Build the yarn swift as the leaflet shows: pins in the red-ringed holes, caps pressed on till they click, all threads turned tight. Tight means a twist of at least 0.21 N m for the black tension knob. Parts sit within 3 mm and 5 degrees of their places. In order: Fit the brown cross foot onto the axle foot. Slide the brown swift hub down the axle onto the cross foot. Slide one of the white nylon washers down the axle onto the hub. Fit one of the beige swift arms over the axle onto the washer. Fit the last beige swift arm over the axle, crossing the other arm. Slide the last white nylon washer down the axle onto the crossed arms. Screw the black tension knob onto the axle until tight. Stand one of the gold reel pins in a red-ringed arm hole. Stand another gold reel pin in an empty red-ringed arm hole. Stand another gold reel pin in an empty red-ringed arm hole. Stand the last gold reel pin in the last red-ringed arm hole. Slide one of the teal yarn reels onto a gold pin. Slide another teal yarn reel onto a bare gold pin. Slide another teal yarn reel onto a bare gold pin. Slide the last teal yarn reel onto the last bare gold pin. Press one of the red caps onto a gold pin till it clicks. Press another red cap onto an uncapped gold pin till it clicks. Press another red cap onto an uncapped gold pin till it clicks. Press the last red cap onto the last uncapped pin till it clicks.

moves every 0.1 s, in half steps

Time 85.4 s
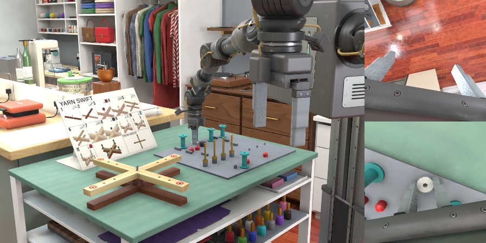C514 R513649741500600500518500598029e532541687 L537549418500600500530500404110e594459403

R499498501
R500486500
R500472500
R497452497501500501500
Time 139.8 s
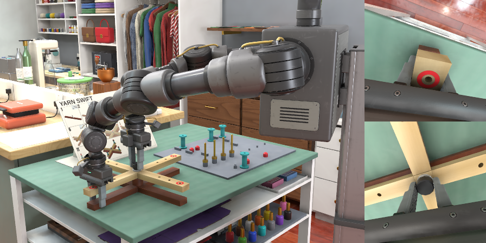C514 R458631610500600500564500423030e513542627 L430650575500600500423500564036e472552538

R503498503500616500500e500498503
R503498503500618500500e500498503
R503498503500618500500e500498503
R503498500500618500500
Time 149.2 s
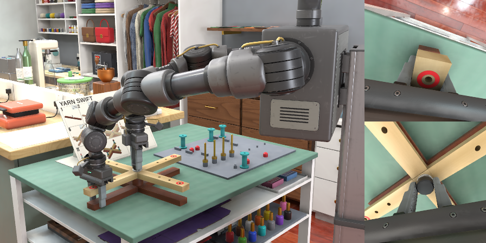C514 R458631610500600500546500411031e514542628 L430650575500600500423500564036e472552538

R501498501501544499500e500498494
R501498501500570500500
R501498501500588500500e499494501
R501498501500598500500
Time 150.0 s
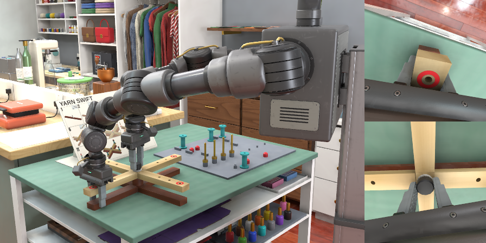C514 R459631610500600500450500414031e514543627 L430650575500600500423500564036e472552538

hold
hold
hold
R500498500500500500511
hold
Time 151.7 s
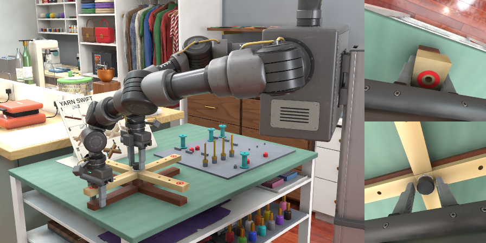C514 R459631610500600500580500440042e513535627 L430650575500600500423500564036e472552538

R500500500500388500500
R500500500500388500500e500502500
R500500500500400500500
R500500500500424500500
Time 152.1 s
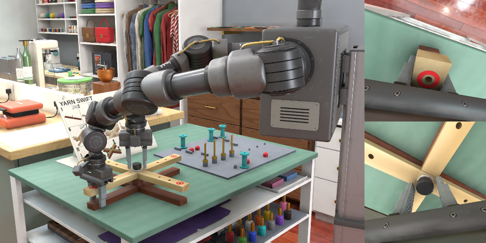C514 R459631610500600500600500509042e513535627 L430650575500600500423500564036e472552538

R500498500500452500500e500500500
hold
hold
R499500501500500500500
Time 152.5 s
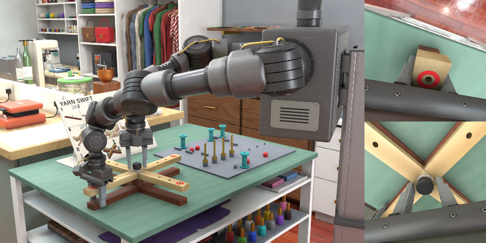C514 R459631610500600500597500524042e513535627 L430650575500600500423500564036e472552538

R500500500500500500460
R500500500500500500460
R500500500500500500460
R500500500500500500467
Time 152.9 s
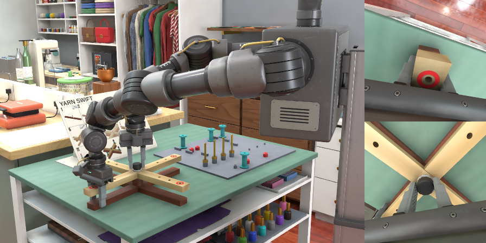C514 R459631610500600500597500524031e513535627 L430650575500600500423500564036e472552538

hold
hold
R500500500500512500500
R500500500500532500500
R500500500500558500500
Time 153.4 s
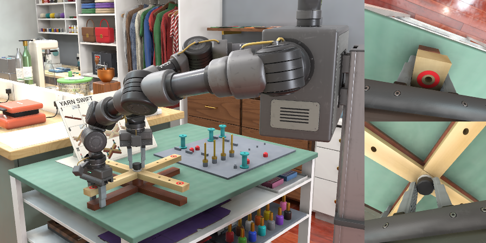C514 R459631610500600500599500510031e513536627 L430650575500600500423500564036e472552538

R500500500501582501500
R500500500500596500500
R500500500500602500500
R500500500500590500500
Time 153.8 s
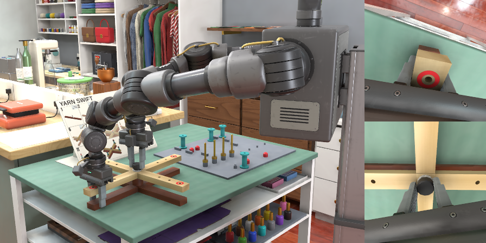C514 R459631610500600500586500449031e513540628 L430650575500600500423500564036e472552538

R499500499500570500500
R499500499500546500500
hold
hold
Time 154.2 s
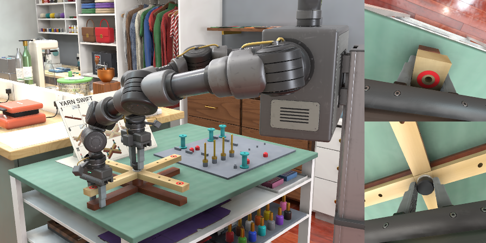C514 R459631610500600500570500429030e513542627 L430650575500600500423500564036e472552538

hold
R500500500500502500516 L501498499500500500524
hold
hold
hold
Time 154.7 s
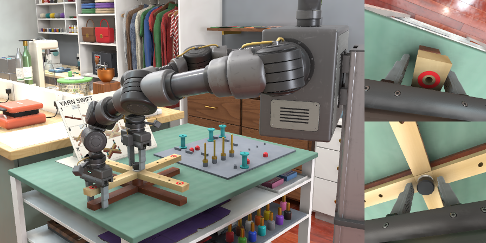C514 R459631610500600500570500428046e513542627 L430649575500600500423500564060e471552537

hold
hold
R500498500 L500494500
R500494500 L500482500
R500488500 L500456500
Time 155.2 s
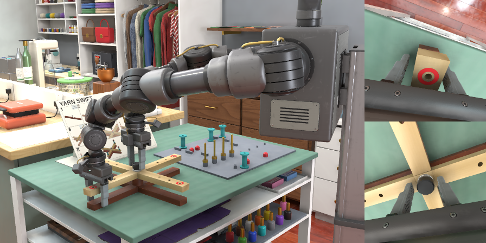C514 R459631610500600500569500428046e513542627 L430648575500600500423500564060e471551537

R500482500 L501428501
R500474500e501474507 L501404499e476418468
R501468499e500464508 L508390494
R503460500e500460511 L517386483
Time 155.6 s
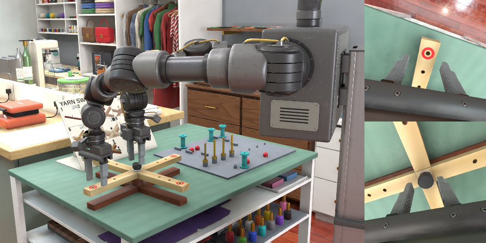C514 R459625610500600500569500428046e513537628 L431628575499600500423500564060e466536530

R504452501e501460513 L530392470
R503446503e500452514 L542400457
R503446503e503448511 L554412446
R507448504e506448514 L562422438e491432410
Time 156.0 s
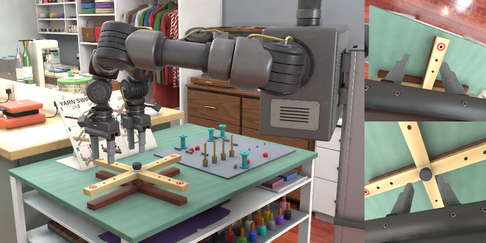C514 R459614610500600500569500428046e514528631 L439608566499600500423499564060e462520515

R509452506e507454516 L569432433e498432411
R510458507 L575438428e502440409
R513466510 L576446426e508444415
R513472510 L579450423e515440417
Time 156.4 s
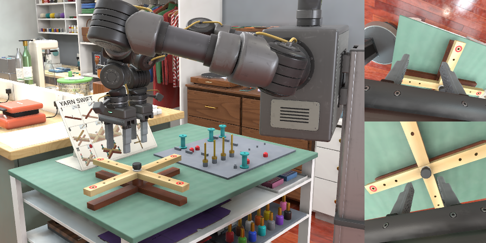C514 R461607612500600500569500428046e515520634 L452597553499600500423499564060e462507496

R513480510 L580456422e518448419
R511484508e509478517 L580458422e520462421
R511488508e509476514 L578462425e520472424
R510492507e506482511 L569468433e520478435
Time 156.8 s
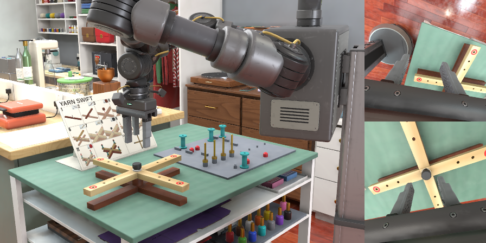C514 R464603614500600500569500428046e517516638 L470588536499600500423499564060e466498480

R509494506 L558478445e517484446
R504496504 L542490460e511490460
R503498503 L530500473
L518504484
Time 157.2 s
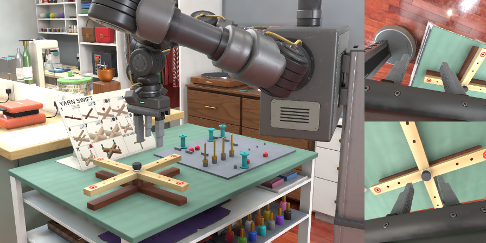C514 R465603614500600500569500428046e518514639 L477586528500600500423499564060e468496472

R501500501 L507506493
L503504497
hold
hold
hold
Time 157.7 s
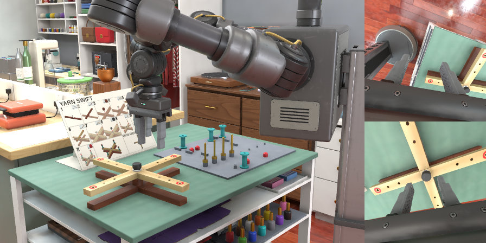C514 R465603615500600500569500428046e518514640 L478586528500600500423500564060e468496471

R500496500 L500494500
R500482500e500482500 L500482500e501482499
R500464500e500466500 L500464500e501466499
R500450500e501452501 L501450501e501454499
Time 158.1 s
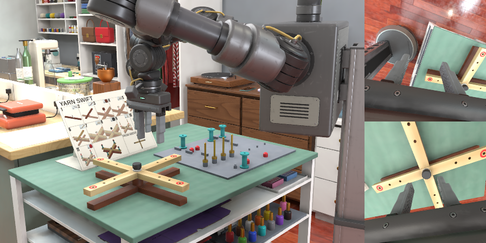C514 R464598614500600500569500428046e518511640 L478581528500600500423500564060e469493471

R503450500e501454501 L503450500e501454499
R501452501e501454501 L501452501e501454499
R500458500e500458500 L500460500e500458500
R499466501e500462500 L499466501e497462500
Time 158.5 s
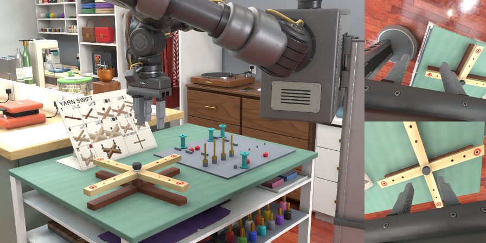C514 R465588615500600500569500428046e518501640 L478572528500600500423500564060e469484471

R500478500e497474500 L500478500e496474501
R500492500e499488501 Le496488501
hold
hold
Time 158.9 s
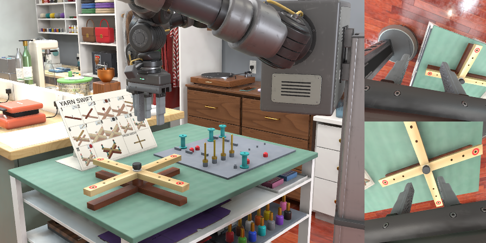C514 R465587615500600500569500428046e518498640 L478570528500600500423500564060e468480471

hold
hold
B500500501
B500500508
L500500500 B500500522
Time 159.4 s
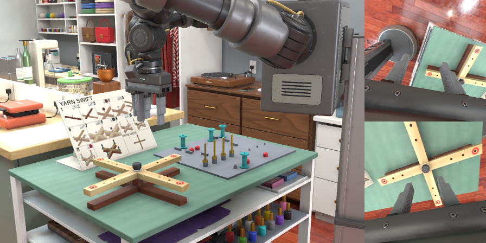C514 R464587614500600500570500429046e517498639 L478570527500600500423500563060e469480470

R499500496 L500500497 B500500537
B500500549
L500500492 B500500559
R500498494 B500500566
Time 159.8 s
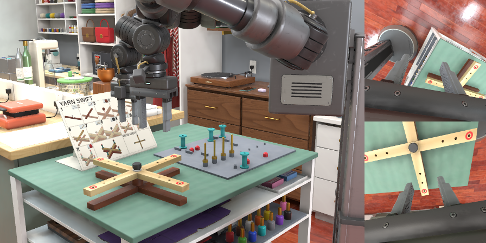C514 R454587590500600500581500441046e504498627 L483570507500600500413500550060e481480453

B500500572
B500500572
L501500501500498500500 B500500571
B500500565
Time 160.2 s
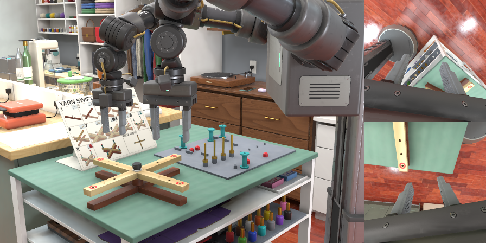C514 R448587558500600500592500460046e489498604 L494570483500600500404500529060e504481430

B500500557
B500500546
R501500504 B500500534
R500500506 L500498506 B500500520
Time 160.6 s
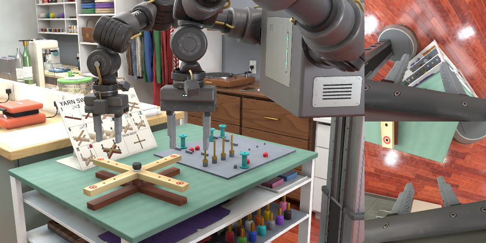C514 R448587539500600500596500472046e482498588 L503570470500600500401500516060e522481418

R499500507 L499498507500502500500
R499500507 L497498506
hold
hold
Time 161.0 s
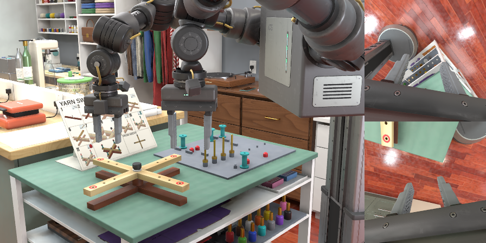C514 R448587539500600500596500473046e481498587 L503570471500600500401500517060e523481417

hold
hold
R507502510
R514506525
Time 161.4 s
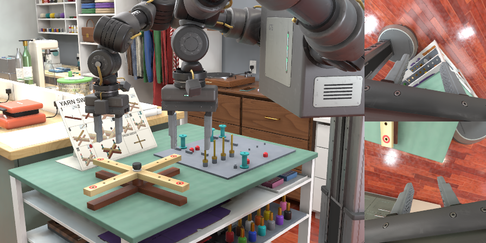C514 R449587540500600500596500473046e481498588 L503570470500600500401500517060e523481417

R527512549
R540516568500500500478
R550520583
R555522592
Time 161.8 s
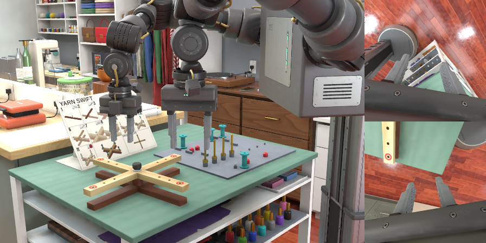C514 R457591554500600500596500473032e479499604 L503570471500600500401500517060e523481417

R557522596e500506605
R557522596e507502600
R557522596
R557522596
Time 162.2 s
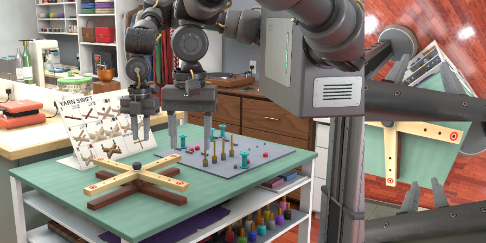C514 R468595573499600500596501473024e480500625 L503570471500600500401500517060e523481417

R557522596
R557524596501498499500
R557524596
R558524597e536514592
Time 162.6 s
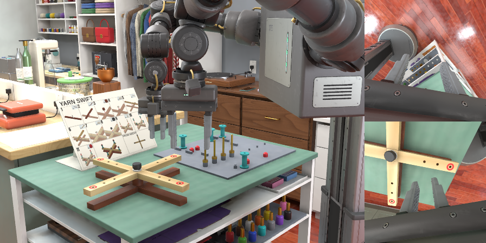C514 R480600593500600500596500473024e485503644 L503570471500600500401500517060e523481417

R558524595e541512595
R558522595499500499500e550514592
R557524596
R557524596
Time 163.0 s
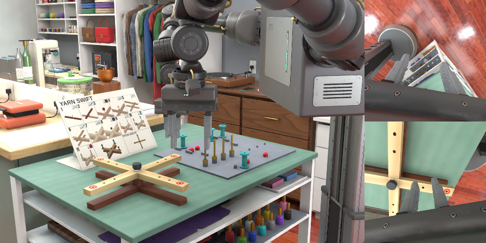C514 R490604610500600500596500474024e495507663 L503570471500600500401500517060e523480417

R557526596
R557524596
R557526596501498501500
R558528595
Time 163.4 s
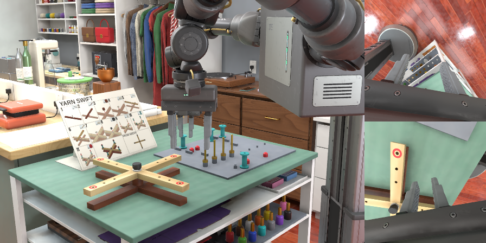C514 R502609629500600500597500474024e512512682 L503570471500600500401500517060e523481417

R557530593
R557530593
R554530590
R550530583
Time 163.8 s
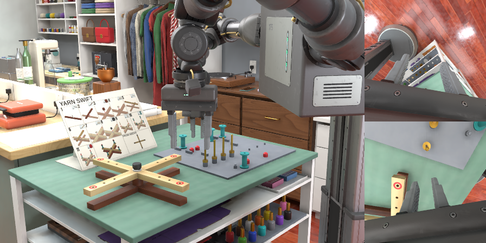C514 R514616650500600500597500474024e536518697 L503570471500600500401500517060e523481417

R538530566
R530526549
R517522531
R510516518
